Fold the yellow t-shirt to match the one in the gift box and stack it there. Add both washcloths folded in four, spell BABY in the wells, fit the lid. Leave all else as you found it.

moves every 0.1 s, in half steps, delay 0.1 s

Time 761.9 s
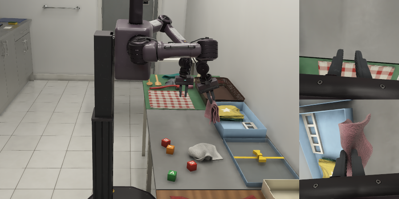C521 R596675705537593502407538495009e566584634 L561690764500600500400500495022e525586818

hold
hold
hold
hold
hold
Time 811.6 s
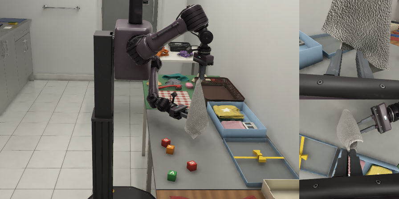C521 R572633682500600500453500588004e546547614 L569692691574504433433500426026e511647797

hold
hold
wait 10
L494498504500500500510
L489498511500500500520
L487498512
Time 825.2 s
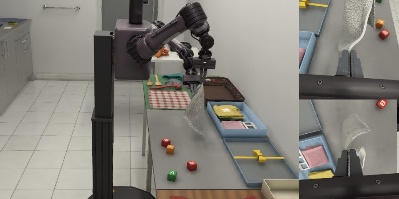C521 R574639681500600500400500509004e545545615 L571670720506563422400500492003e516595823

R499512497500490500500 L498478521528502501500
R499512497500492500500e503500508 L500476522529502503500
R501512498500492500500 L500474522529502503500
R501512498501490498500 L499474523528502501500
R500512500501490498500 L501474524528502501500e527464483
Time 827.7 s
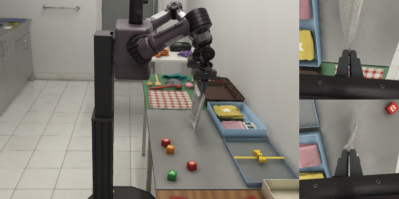C521 R576653682500600500400500494004e551550619 L574654735500600500400500495003e540562798

hold
hold
hold
hold
hold
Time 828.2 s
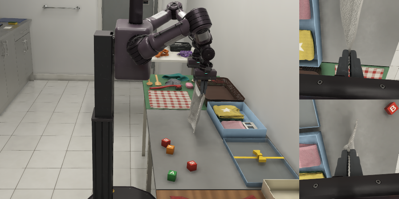C521 R576653682500600500400500494004e551550619 L573654736500600500400500495003e540562798

hold
hold
hold
hold
hold
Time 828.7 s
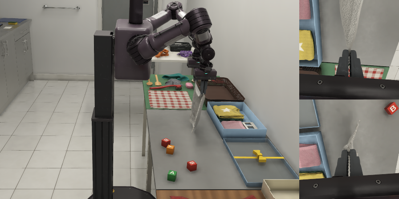C521 R576653682500600500400500494004e551550619 L573654735500600500400500495003e540562798

hold
hold
hold
hold
hold
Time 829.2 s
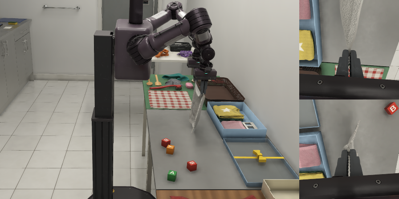C521 R576653682500600500400500494004e551550619 L574654735500600500400500495003e540562798

hold
hold
hold
hold
hold
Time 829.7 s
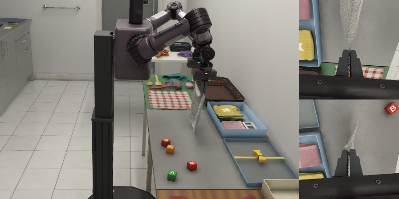C521 R576653682500600500400500494004e551550619 L574654735500600500400500495003e540562798

hold
hold
R481508499 L484508498
R467518497 L467516497
R462522497 L460520497
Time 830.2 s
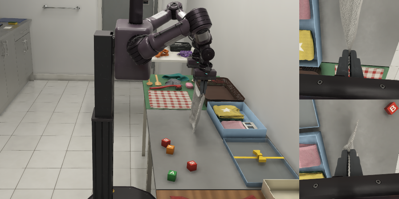C521 R575654682500600500400500494004e551550619 L572654735500600500400500495003e540562798

R462520497503500499500 L462518497
R471522497e503508499 L470522499
R477524497 L479524498
R481524499 L481524499
R484524498499500502500 L483524499
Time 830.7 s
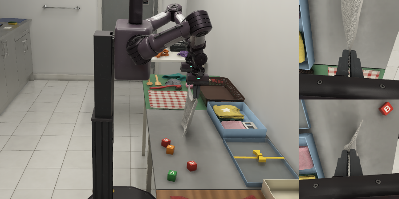C521 R566661681500600501400501494004e552553618 L564661735500600500400500495003e541566800

R494524498 L494524500
R509524499501500503500 L506524500499500502500
R513526501500500504500 L513526499498500504500e512508487
R515528500500500504500 L518526499500500504500e514508486
R522528500498500504500 L523526501500500504500e517514485
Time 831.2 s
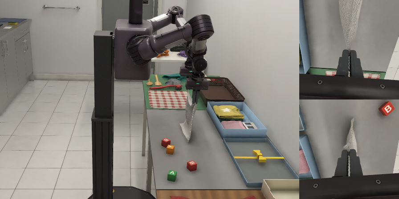C521 R567668681498600501400498495004e555557620 L564668735498600500400498495003e543569799

R528528501499500502500 L525528502
R530528501501500503500 L529530503499500502500
R530528501501500503500e515530511 L530530501500500504500
R532528502499500502500e518540509 L532528500
R532528500499500502500 L532528500499500502500
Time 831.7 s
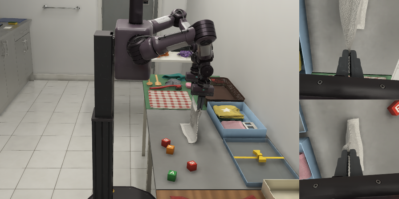C521 R575676682494600500400494495004e559563623 L572676736494600500400494495003e547573795

R535530499 L534530501
R538532503501500498500e515536517 L538532503501500498500
R542534504e515546511 L540532501
R542534502 L542532502
R541532500501500498500 L542532502499500497500
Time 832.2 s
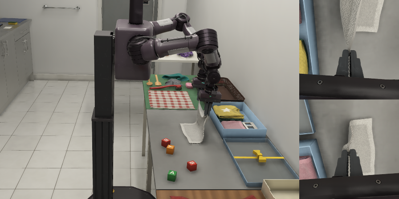C521 R586685682494600500400494495004e563573626 L583685736494600500400494495003e551578790

R539530501500500496500e510532519 L540532501500500496500
R530526501500500494500e508536512 L530526501500500496500
R519520501500500494500e506532507 L520518499500500494500
R515516500500500494500 L514516502501500492500
R513514499500500494500 L513514501501500492500
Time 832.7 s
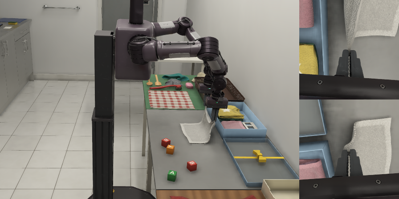C521 R595693683497600500400497495004e565582629 L593693736497600500400497495003e554583785

R509508499500500494500 L508508501
R502502501
hold
L496498498
hold
hold
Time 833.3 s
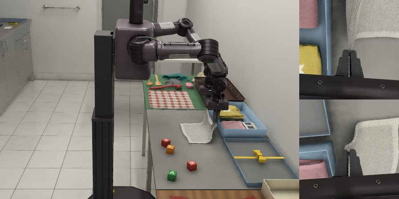C521 R598695683501600500400501495004e565583629 L595695737500600500400500495003e555584784

R486498492500496494500 L481498492500498494500
R476498486501494487500 L465498486501494487500
R470498483502494486500 L457498484501494483500
R468498483502494486500e493504469 L455498484502494484500e495494507
R470500483502492486500e491512464 L457500484502492486500
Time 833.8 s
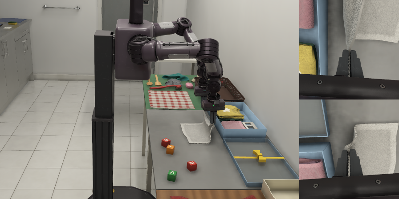C521 R593695680509600501401509491004e564582624 L588695734510600501401510491003e553584788

R473502482502492486500e491512468 L461502484502494486500
R473506487502496484500e493508475 L466506488502496484500
R473510493502500484500e496514483 L468510493503500482500
R469512496501500483500e497524486 L469512496501500481500
R468514498501500481500e495536481 L469514496501500483500
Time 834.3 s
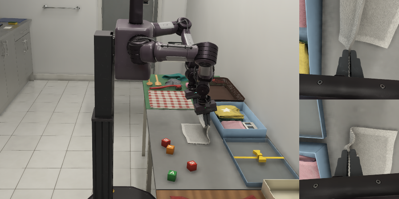C521 R586697677524597503404524488004e562584616 L578697731525597503404525488003e553584788

R468514498503500482500 L471514497503500482500e501532498
R472514495503500482500 L471514497503500482500e499542502
R476518496503500482500e494532489 L473518498502500484500e503536497
R477522497502500484500e490546483 L479522498502500484500e505534489
R478524495502500486500e487550479 L479524498502500484500e501542492
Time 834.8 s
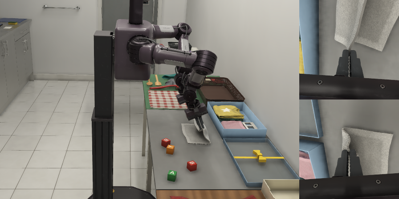C521 R578702676540592506409540488004e560592612 L571702730540591505409541488003e553592787

R479524498502500486500e486548481 L477524497502500484500e497550497
R479524498502500484500e489538489 L477524497502500484500e497546492
R479524498502500484500e490532492 L479524498502500486500
R482524497501500487500e492528493 L483524499503500488500
R487524499502500490500e497518501 L487524499502500490500
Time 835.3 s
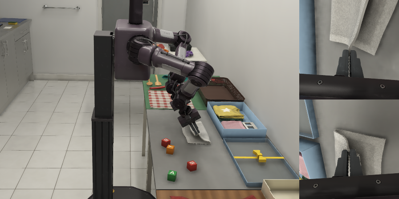C521 R573709675552585507416553489004e557604607 L566709730553585507416553489003e553604785

R491526501502500490500e502514505 L490526498502500490500
R489528500502500490500e501518509 L490528498502500490500
R489526500502500490500 L488526497499500491500
R489522500501498492500 L487522499499500491500
R494512500 L493512501
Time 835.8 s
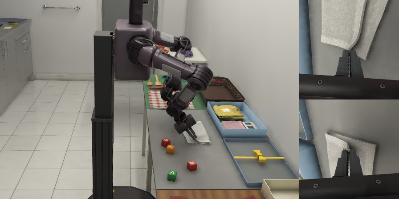C521 R571716675560580508421560490004e557609610 L564716729560580508421560490003e554611779

R496504498501500498500 L497504501501500498500
hold
hold
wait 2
R499498502
R498498504
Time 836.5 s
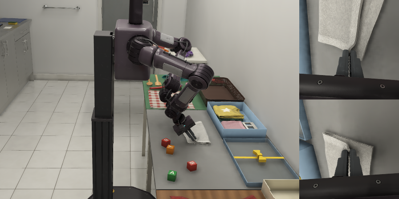C521 R570717675561579509422561490004e558608613 L563717729561579508422562490003e554613778

hold
hold
hold
R492500499498502499500 L492498499500502500500
R486500498498504499500 L487498499
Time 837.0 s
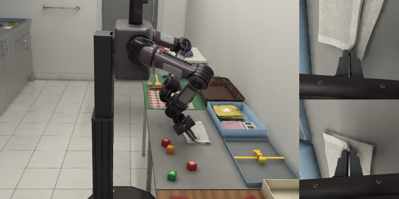C521 R570717675561579508422561490004e558609613 L563717729561579508422562490003e554613778

R479500498500504500500 L485500500500504500500
R481498499501504498500 L485500500
R481498499501504498500 L486498498501504498500
R481500499498504499500 L485498500
L489500500500502500500
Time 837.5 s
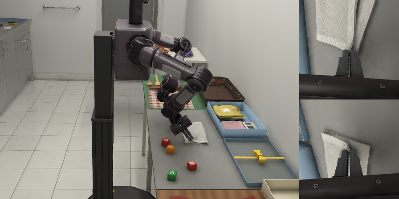C521 R565718675561579505422562493004e557613612 L559717729562579506422562493003e554613777

R496498498
hold
hold
hold
R493486501502500501500 L498492499
R489474500502500501523 L498488499500500500520
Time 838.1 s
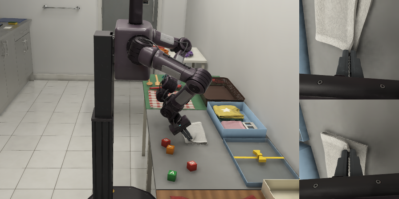C521 R565717675561579505422562493004e556613612 L559718729561579506422562493003e554613777

R492480499503500499500 L497490501
R496492500
hold
hold
hold
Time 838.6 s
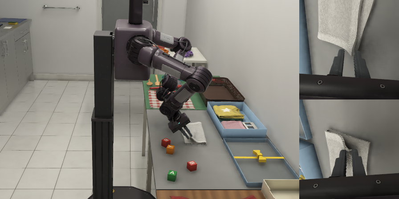C521 R564714675561579506422562494018e556611610 L559716729561579506421561493023e554613779

R496498498 L496498498
R492490499 L490490498
R489482500500500500504 L486482498
R489480500 L483480499
R487480499500500500503 L486478498498500499503
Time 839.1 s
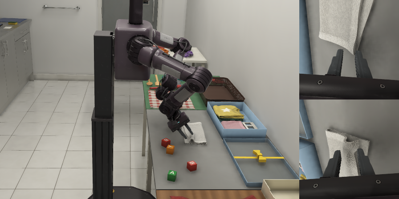C521 R563712675561579506422562494031e556610609 L557714729561579506421561493023e552614781

R489474500 L488470497e479514526
R494468500500500500503 L492462499e464528541
R494466498 L492458499e446540553
R495466502497498501503 L495458502500500500503e438538557
R498472514493488506500 L500468522501500509500e473486545
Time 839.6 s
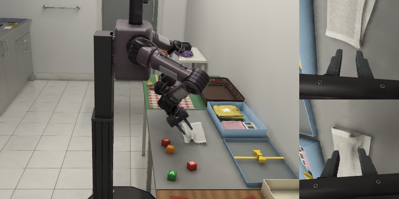C521 R561705674561579506421561494037e552611602 L555706728561579505421561493026e543622792

R505480519491480511504e444552462 L505478536499500519500e512426533
R512484518489476515500e453560483 L509482542499502523500e513400536
R515484517487474516503e469562507 L510484545499502523504e488416549
R513480521485474515500e493550527 L507484546498500525500e472436553
R512480522486474514503 L503484546498500525500e462452549
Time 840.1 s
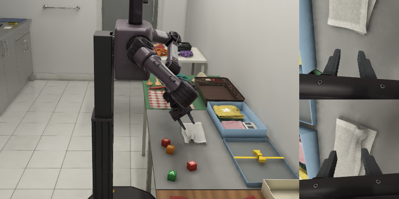C521 R562699678550586509418551474047e540624595 L557699738548588504413548493033e540607804

R511480522486474514500 L504482547496502524500e456456545
R512480518487476516504e549478544 L505482545498502525504e458464539
R510482517487476516500e552458541 L505482545498500525500e464472531
R512480518487474516503e547454539 L505482545498500525500
R510482517487474516500e541458536 L505482545499502523500
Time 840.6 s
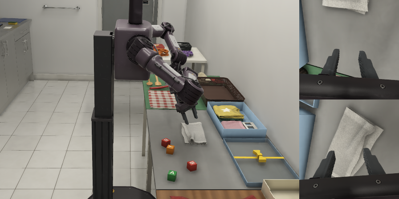C521 R566694684535593508421534449054e549623606 L558695751525597502404526493037e529596816

R508480516487474516504e540452540 L505482545499502523504
R510480519487474516500e539448542 L505482545498500525500
R510482517487476516500e535450542 L505480541499500523500
R505488509492484510500e519470527 L502486527500502515500
Re505490509
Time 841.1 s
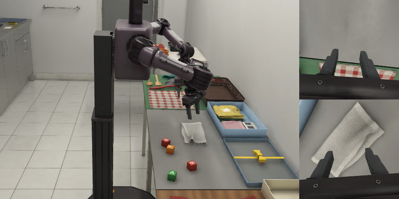C521 R569689689518598502432514428061e559610616 L560690763503600500400503494041e522591820

R497498497
hold
R498498499500500500500
hold
R500506504499494502500
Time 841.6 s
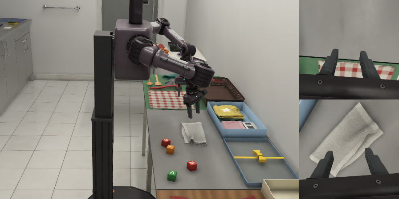C521 R569689690517599501434512426061e560609618 L560689764500600500400500495041e523590820

R502518512498480504500e507488514
R503528519498470506500e513478527 L499498497
R504530521498466506500e513478531
R502530522497466507500e513480531
R502528520495466507500e513482538
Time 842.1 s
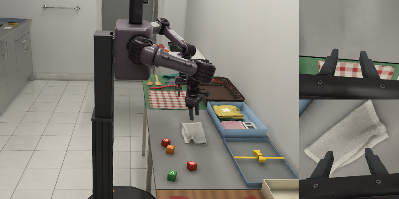C521 R571694694513599502450508414061e562605622 L561690764500600500400500495041e523591820

R504528521496466505500e511486537
R504530521498466506500e507496535
R504530521497468507500
R504530521497468507500
R502532516498470506500
